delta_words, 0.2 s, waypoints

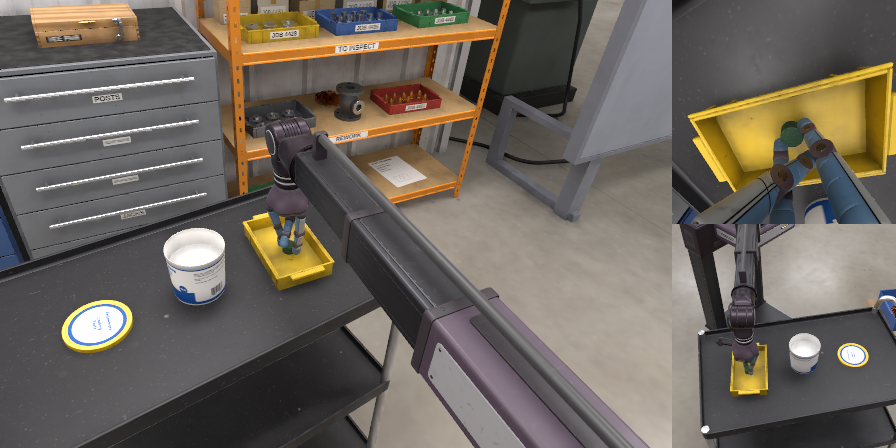R -53 677 828, 2 100 5, -29 5 -95, 35, tips 0 34 130, 20 16 157, -16 4 155. Camera 1561, 4 61 79, 100 -7 0

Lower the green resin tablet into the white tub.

R right 0 close 15i493497499m500505500
